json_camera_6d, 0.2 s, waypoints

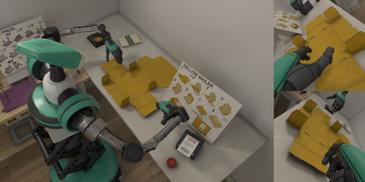R 145 136 1385, -11 46 88, -52 -78 35, 30, tips 16 16 107, 16 78 107, 6 43 74, -10 40 66, -21 39 60. L -173 -236 1652, 5 65 76, -63 -57 53, 40, tips 73 -81 87, 24 -138 103, 3 -134 118, -17 -113 119, -34 -82 105. Base. Camera 2061, -1 -61 -79
{"right": {"position": [0.145, 0.136, 1.385], "rotation": [-0.848, 0.415, -0.330, -0.518, -0.783, 0.345], "gripper": 0.030, "thumb": [0.016, 0.016, 0.107], "index": [0.016, 0.078, 0.107], "middle": [0.006, 0.043, 0.074], "ring": [-0.010, 0.040, 0.066], "little": [-0.021, 0.039, 0.060]}, "left": {"position": [-0.173, -0.236, 1.652], "rotation": [-0.777, 0.501, -0.382, -0.628, -0.568, 0.532], "gripper": 0.040, "thumb": [0.073, -0.081, 0.087], "index": [0.024, -0.138, 0.103], "middle": [0.003, -0.134, 0.118], "ring": [-0.017, -0.113, 0.119], "little": [-0.034, -0.082, 0.105]}, "base": [0.000, 0.000, 0.000]}

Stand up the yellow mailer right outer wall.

{"right": {"position": [0.145, 0.136, 1.385], "rotation": [-0.848, 0.415, -0.330, -0.517, -0.783, 0.345], "gripper": 0.029, "thumb": [0.016, 0.016, 0.107], "index": [0.016, 0.078, 0.107], "middle": [0.006, 0.043, 0.074], "ring": [-0.010, 0.040, 0.066], "little": [-0.021, 0.039, 0.059]}, "left": {"position": [-0.173, -0.237, 1.652], "rotation": [-0.776, 0.501, -0.382, -0.628, -0.566, 0.534], "gripper": 0.028, "thumb": [0.059, -0.103, 0.073], "index": [0.027, -0.143, 0.096], "middle": [0.005, -0.150, 0.106], "ring": [-0.017, -0.139, 0.104], "little": [-0.041, -0.119, 0.089]}, "base": [0.000, 0.000, 0.000]}
